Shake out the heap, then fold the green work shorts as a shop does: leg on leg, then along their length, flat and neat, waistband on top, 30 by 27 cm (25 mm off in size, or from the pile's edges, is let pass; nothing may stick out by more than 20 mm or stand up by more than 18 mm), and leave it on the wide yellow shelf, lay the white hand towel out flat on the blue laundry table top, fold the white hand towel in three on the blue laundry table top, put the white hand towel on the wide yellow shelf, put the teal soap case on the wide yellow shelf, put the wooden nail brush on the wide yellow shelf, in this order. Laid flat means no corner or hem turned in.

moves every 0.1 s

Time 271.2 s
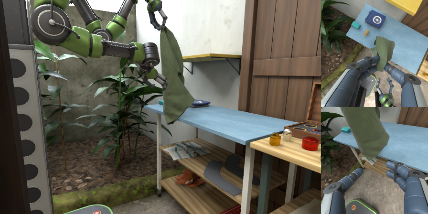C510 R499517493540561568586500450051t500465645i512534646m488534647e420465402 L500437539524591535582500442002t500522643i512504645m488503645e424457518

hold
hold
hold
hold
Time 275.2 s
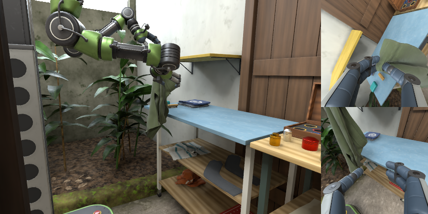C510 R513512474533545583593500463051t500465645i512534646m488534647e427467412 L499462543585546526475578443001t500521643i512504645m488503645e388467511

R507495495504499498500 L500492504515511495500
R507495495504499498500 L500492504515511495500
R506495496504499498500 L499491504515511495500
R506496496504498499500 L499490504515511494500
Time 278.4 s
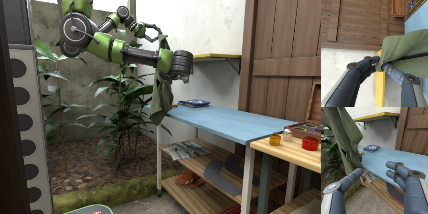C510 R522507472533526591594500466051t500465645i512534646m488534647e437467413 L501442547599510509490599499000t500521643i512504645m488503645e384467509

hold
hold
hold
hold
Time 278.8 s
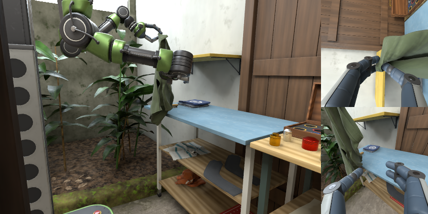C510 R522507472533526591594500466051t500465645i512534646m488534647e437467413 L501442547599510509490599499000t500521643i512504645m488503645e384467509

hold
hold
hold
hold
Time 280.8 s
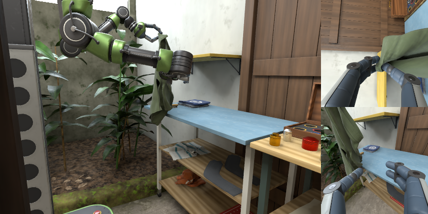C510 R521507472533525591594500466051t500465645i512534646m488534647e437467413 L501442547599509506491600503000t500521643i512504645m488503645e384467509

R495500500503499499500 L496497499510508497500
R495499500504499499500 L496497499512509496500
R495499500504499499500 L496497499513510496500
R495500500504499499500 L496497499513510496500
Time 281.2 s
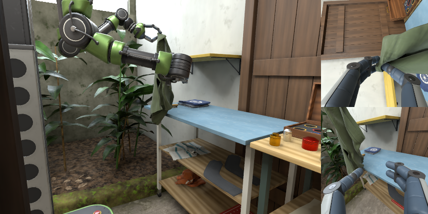C510 R520507472532521593595500467051t500465645i512534646m488534647e437467413 L500441547600504496496598518000t500521643i512504645m488503645e382467508

R495500500504499499500 L496497499513510496500
R496500500504498499500 L497497499513510495500
R496500500504498499500 L497497499513510495500
R496500500503499498500 L497496499513510495500
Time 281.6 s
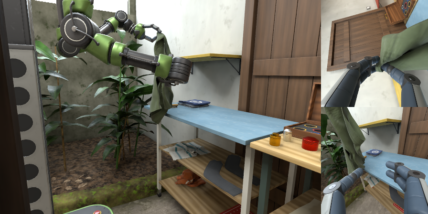C510 R519507472530516594595501469051t500465645i512534646m488534647e438467413 L499440546599501484505594533000t500521643i512504645m488503645e382467508

R495500500503499498500 L496496499513509496500
R494500500504499499500 L496496499513509496500
R494500500504499499500 L496497499512509496500
R495500500504499499500 L497497499512510496500
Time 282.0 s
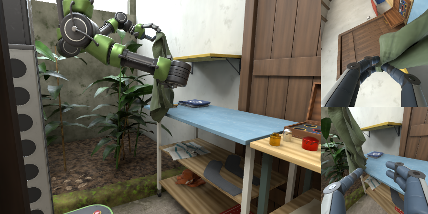C510 R517507473530511595595500470051t500465645i512534646m488534647e438467413 L498439546596499473513588546000t500521643i512504645m488503645e382467508

R496500500503499499500 L497497499513510496500
R496500500504498499500 L497496499513510496500
R495500500504498499500 L496496499513510495500
R495500500504499499500 L496496499513510495500
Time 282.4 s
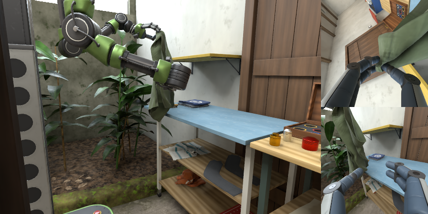C510 R516507473528507596596501472051t500465645i512534646m488534647e439467413 L498438545593500463522580555000t500521643i512504645m488503645e383467509

R495500500503499499500 L496497499513510496500
R495499501503499498500 L497496499513510496500
R495499501503498498500 L497496499512509496500
R496500500503499499500 L497496499510508496500
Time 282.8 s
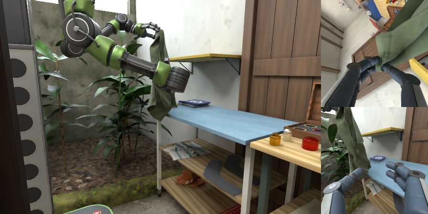C510 R515507473526502596596500474051t500465645i512534646m488534647e439467413 L496438545587502451534568564000t500520643i512504645m488503645e386467511

R497500500503499499500 L498497499508506497500
L498498499505504498500
hold
hold
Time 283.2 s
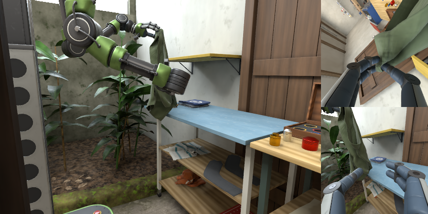C510 R514507473526500597597500474051t500465645i512534646m488534647e440467413 L496437545585504447539564566000t500520643i512504645m488503645e387467512

hold
hold
hold
L499499499
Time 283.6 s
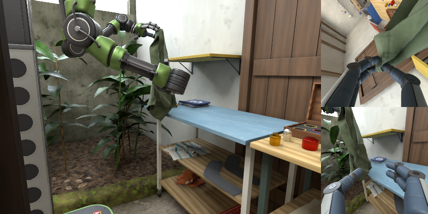C510 R514507473526500597597500474051t500465645i512534646m488534647e440467413 L496437545585504447539564566000t500520643i512504645m488503645e387467512

hold
hold
hold
hold
hold
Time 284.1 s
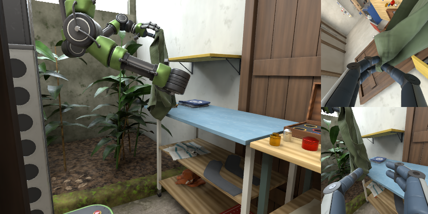C510 R514507473526500597597500474051t500465645i512534646m488534647e440467413 L496437545585504447539564566000t500520643i512504645m488503645e387467512

hold
hold
hold
hold
hold
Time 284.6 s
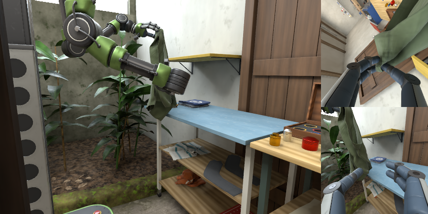C510 R514507473526500597597500474051t500465645i512534646m488534647e440467413 L496437545585504447539564566000t500520643i512504645m488503645e387467512

R497495504499499500500t500492500i500508500m500509500
R496489510497497501500t500483500i500517500m500517500
R494482519495495501500t500482500i500518500m500518500
R494476525494494501500
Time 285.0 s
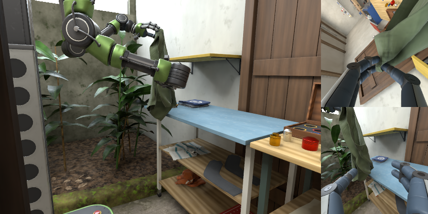C510 R513503478522504597598500478082t500450646i512549647m488549647e439467413 L496437545585504447539564566000t500520643i512504645m488503645e387467512

R492473529494493501500
R492472529494493501500
R492472529494493501500
R493473528494493501500
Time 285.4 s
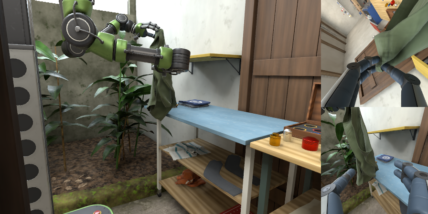C510 R511494488514512598599500486089t500446645i512552647m488552647e438467413 L496437545585503447539564566000t500520643i512504645m488503645e387467512

R494477524494494501500
R495482519496495501500
R496489511
hold
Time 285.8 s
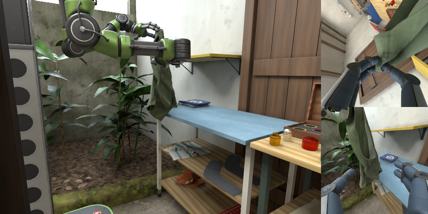C510 R509489495508517598600500491089t500446645i512552647m488552647e440467414 L496437545585504447539564566000t500520643i512504645m488503645e387467512

R499498500500500500500
hold
hold
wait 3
R499500498
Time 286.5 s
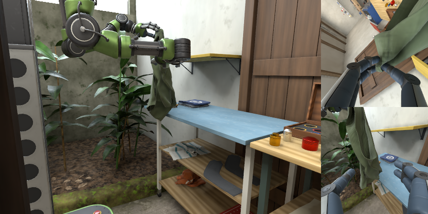C510 R509488495508517598600500491089t500446645i512552647m488552647e440467414 L496437545585504447539564566000t500520643i512504645m488503645e387467512

hold
hold
hold
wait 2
R498498505498499500500t500505500i500495500m500496500
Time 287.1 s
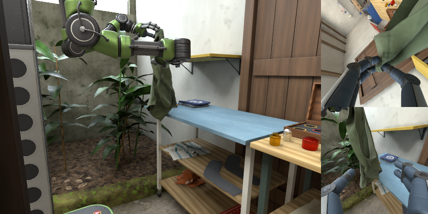C510 R509489495508517598600501491089t500446645i512552647m488552647e440467414 L496437545585504447539564566000t500520643i512504645m488503645e387467512

R498497511496499500500
R497496519494498500500t500505500i500495500
R496496525493497500500t500502500i500498500m500499500
R496496529492496500500t500506500i500496500m500496500
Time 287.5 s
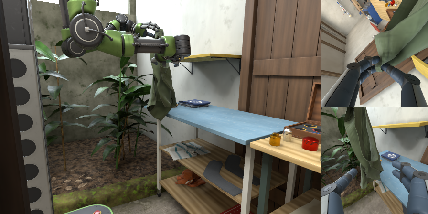C510 R508488502506525597600500494080t500451645i512548647m488549647e442467415 L496437545585504447539564566000t500520643i512504645m488503645e387467512

R497497530491496500500t500502500i500499500m500499500
R498499530491497500500t500499500m500498500
R498501529492497500500t500498500i500501500
R498504529493498500500
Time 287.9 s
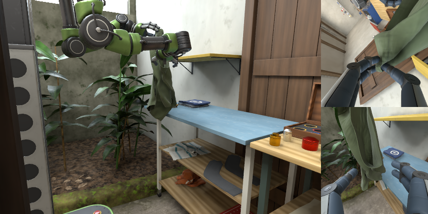C510 R508488512502535594600500498077t500452645i512546647m488547647e447467418 L496437545585504447539564566000t500520643i512504645m488503645e387467512

R498505528494498500500
R498506524495498500500
R499504518496499500500
R499502510
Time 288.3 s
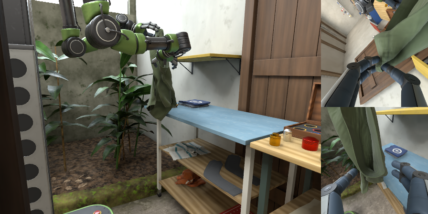C510 R507490520500540592600500500077t500452645i512547647m488547647e452466422 L496437545585504447539564566000t500520643i512504645m488503645e387467512

R499500503499500500500
hold
hold
hold
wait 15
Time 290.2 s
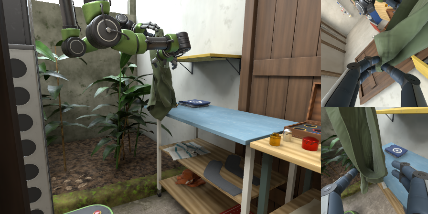C510 R507490521500541591600500500077t500452645i512547647m488547647e453466423 L496437545585504447539564566000t500520643i512504645m488503645e387467512

R500500500500498496500
R500500500500497493500
R500499500500495488500
R500499499500493485500
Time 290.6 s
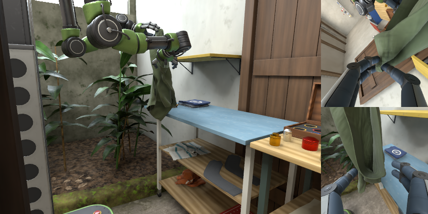C510 R508491521500541591599490504077t500452645i512547647m488547647e453466423 L496437545585504447539564566000t500520643i512504645m488503645e387467512

R500499500500492482500
R500499500500491481500
R500499500500492481500
R501499499500492481500
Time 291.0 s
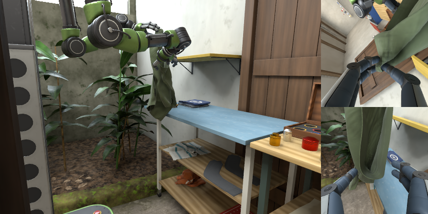C510 R508490522500541591594468514077t500452645i512547647m488547647e454465424 L496437545585504447539564566000t500520643i512504645m488503645e387467512

R500499499500492481500
R500499500500492482500
R500499500500493485500
R500499500500495488500
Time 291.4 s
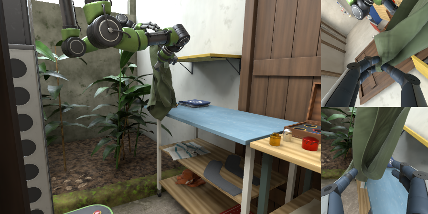C510 R508490522500541591584450523077t500452645i512547647m488547647e453465424 L496437545585503447539564566000t500520643i512504645m488503645e387467512

R500500499500497493500
R499500499
hold
R499499499
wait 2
Rt500504500i500496500m500496500
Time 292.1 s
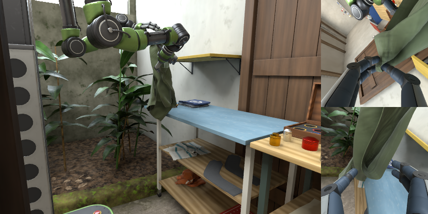C510 R508491522500541591581446524077t500452645i512547647m488547647e453465424 L496437545585504447539564566000t500520643i512504645m488503645e387467512

Rt500505500i500495500
Rt500505500i500495500m500496500
Rt500505500i500495500m500495500
Rt500505500i500495500m500495500
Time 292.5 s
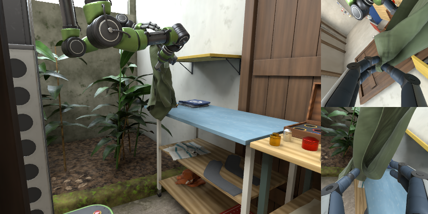C510 R509491522500541591581446524066t500458645i512541646m488542647e453465424 L496437545585504447539564566000t500520643i512504645m488503645e387467512

Rt500505500i500495500m500495500
Rt500505500i500495500m500495500
Rt500505500i500495500m500495500
Rt500505500i500495500m500495500
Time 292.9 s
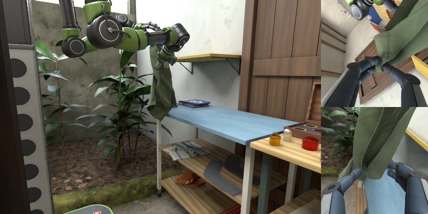C510 R509491522500541591581446524055t500464645i512536647m488536647e453465424 L496437545585504447539564566000t500520643i512504645m488503645e387467512

Rt500505500i500495500m500495500
Rt500505500i500495500m500495500
Rt500505500i500495500m500495500
Rt500505500i500495500m500494500
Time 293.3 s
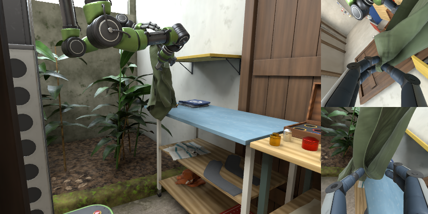C510 R509491522500541591581446524044t500469646i512530647m488531647e453465424 L496437545585504447539564566000t500520643i512504645m488503645e387467512

Rt500505500i500495500m500494500
Rt500505500i500495500m500494500
Rt500505500i500495500m500494500
Rt500505500i500495500m500494500
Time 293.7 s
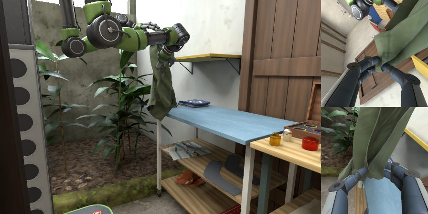C510 R509491522500541591581446524032t500475646i512525647m488524647e453465424 L496437545585504447539564566000t500520643i512504645m488503645e387467512

Rt500505500i500495500m500494500
Rt500505500i500495500m500494500
Rt500505500i500495500m500494500
Rt500505500i500495500m500494500
